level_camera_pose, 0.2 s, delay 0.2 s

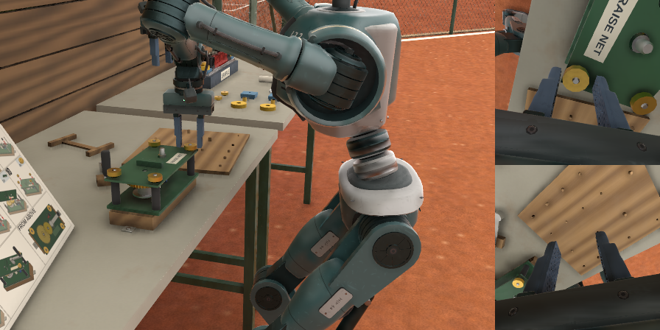R -225 299 1590, 1 100 1, 58 -1 81, 42. L -128 438 1310, 0 100 0, -100 0 9, 38. Base. Camera 559, 1 35 94, 100 -2 0
R444575648501600501558499581042 L468610577500600500400500509038 B500500500

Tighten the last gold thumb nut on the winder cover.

L468610577500600500400500492019
